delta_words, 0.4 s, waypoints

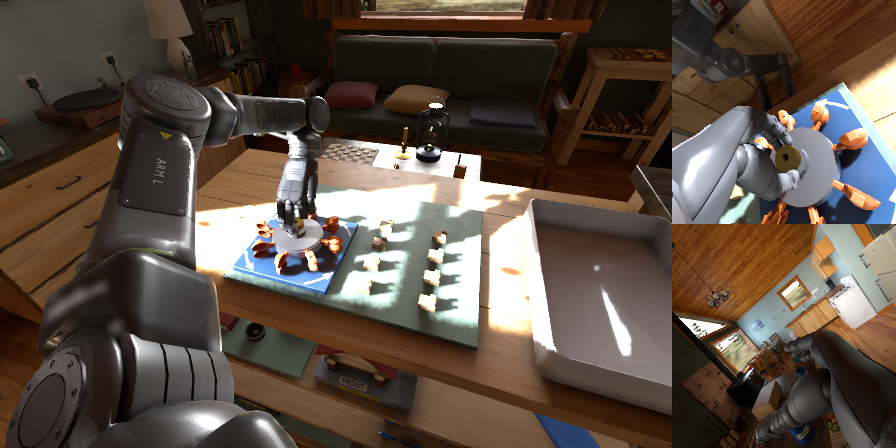R 493 -67 -124, 73 9 68, 68 -23 -70, 96, tips 15 -12 123, 21 106 124, 4 106 125, -13 107 122, -28 104 102. L -108 442 545, -1 100 1, 22 -1 97, 31, tips 13 -23 124, 24 -70 125, 6 -69 125, -10 -43 56, -22 -42 51. Base. Head 49 38. Camera 533, -3 64 77, 100 4 0

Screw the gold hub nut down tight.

R left 2 up 1 tipaway 0 L left 4 down 1 near 1 ccw 48 open 3t502501500i500498501m500499500r500500500l500500500 B500500500 E500500
